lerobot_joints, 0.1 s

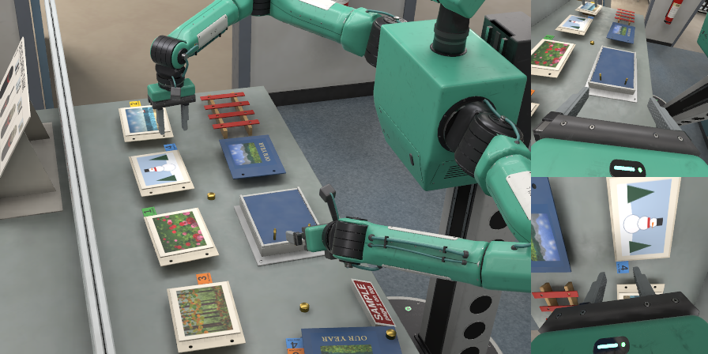R joints 99 52 -102 95 -84 84 -55, 619 -319 96, 0 2 -100, 99 12 0, 50. L joints 109 80 -122 128 139 -44 107, 417 215 124, 0 -84 -55, -100 0 -1, 110. Torso joints 624. Base. Camera 924 1451 1170, -25 -79 -57, -96 28 3
{"right_j1.pos": 98.6, "right_j2.pos": 52.2, "right_j3.pos": -101.7, "right_j4.pos": 95.0, "right_j5.pos": -84.4, "right_j6.pos": 84.0, "right_j7.pos": -55.0, "right_grip.pos": 45, "left_j1.pos": 109.4, "left_j2.pos": 80.1, "left_j3.pos": -122.5, "left_j4.pos": 127.8, "left_j5.pos": 139.1, "left_j6.pos": -43.8, "left_j7.pos": 107.2, "left_grip.pos": 100, "t1.pos": 623.7, "forward.pos": 0.0, "left.pos": 0.0, "turn_left.pos": 0.0}

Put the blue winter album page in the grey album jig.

{"right_j1.pos": 97.3, "right_j2.pos": 53.0, "right_j3.pos": -102.2, "right_j4.pos": 93.6, "right_j5.pos": -85.7, "right_j6.pos": 82.5, "right_j7.pos": -52.5, "right_grip.pos": 45, "left_j1.pos": 109.0, "left_j2.pos": 79.8, "left_j3.pos": -122.4, "left_j4.pos": 127.5, "left_j5.pos": 139.8, "left_j6.pos": -43.9, "left_j7.pos": 106.4, "left_grip.pos": 100, "t1.pos": 623.7, "forward.pos": 0.0, "left.pos": 0.1, "turn_left.pos": 0.0}
